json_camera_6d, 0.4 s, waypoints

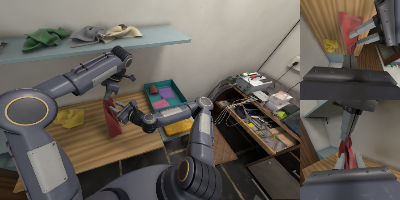R -191 31 592, -84 -33 43, 54 -62 57, 32. L -220 -15 557, -48 69 54, 29 71 -65, 2. Base. Camera 1571, 0 -68 -73
{"right": {"position": [-0.191, 0.031, 0.592], "rotation": [-0.074, -0.713, -0.697, 0.540, -0.616, 0.573], "gripper": 0.032}, "left": {"position": [-0.220, -0.015, 0.557], "rotation": [0.832, 0.154, 0.534, 0.285, 0.706, -0.648], "gripper": 0.002}, "base": [0.000, 0.000, 0.000]}

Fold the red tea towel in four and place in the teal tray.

{"right": {"position": [-0.196, 0.022, 0.586], "rotation": [-0.027, -0.694, -0.720, 0.513, -0.628, 0.585], "gripper": 0.032}, "left": {"position": [-0.220, -0.015, 0.557], "rotation": [0.831, 0.155, 0.534, 0.284, 0.707, -0.648], "gripper": 0.002}, "base": [0.000, 0.000, 0.000]}
